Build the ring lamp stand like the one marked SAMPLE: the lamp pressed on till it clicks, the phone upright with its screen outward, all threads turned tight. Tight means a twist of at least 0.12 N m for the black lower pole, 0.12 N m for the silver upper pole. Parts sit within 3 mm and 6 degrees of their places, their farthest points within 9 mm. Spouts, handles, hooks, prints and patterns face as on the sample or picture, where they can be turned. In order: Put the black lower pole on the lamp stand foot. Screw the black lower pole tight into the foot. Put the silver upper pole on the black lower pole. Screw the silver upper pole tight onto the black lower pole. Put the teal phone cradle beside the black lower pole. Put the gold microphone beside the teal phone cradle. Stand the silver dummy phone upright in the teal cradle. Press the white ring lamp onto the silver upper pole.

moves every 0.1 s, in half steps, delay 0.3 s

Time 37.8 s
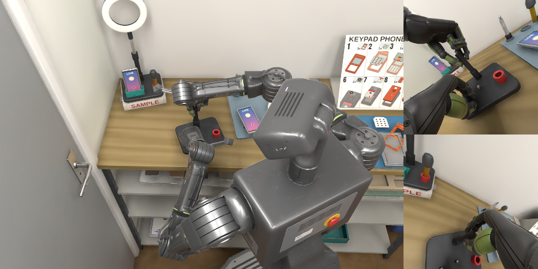C552 R479759482499600499520501598015t515532624i524561626m506563626r490542556l478541551e551704461 L479779459491596528531529409001t516459623i524444625m506444625r490460566l478461560e465776361

R504502500499388502500r500499506l501499505
R503502502499394502500t501500500m501499500l500500503e575506524
R502500504499406502500r500500504l500500503e552498515
R502500504499416502500r500500502l500500502
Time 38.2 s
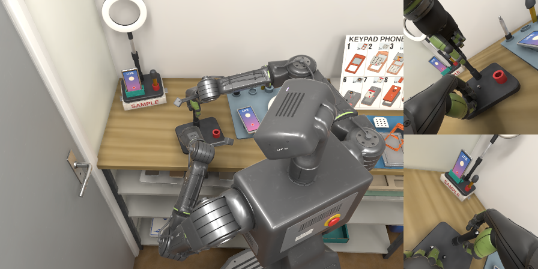C552 R480759482499600499441501581026t514526624i524567625m506568625r490540561l478540555e571704470 L479779459491596528531529409000t515459623i524444625m506444625r490460566l478461560e465776361

R502504504499422502500r500500502 Lt502514504
R500502504499424502500
R501502506502424501500l501500501
R500502504502422501500r500500501 Lt502515504
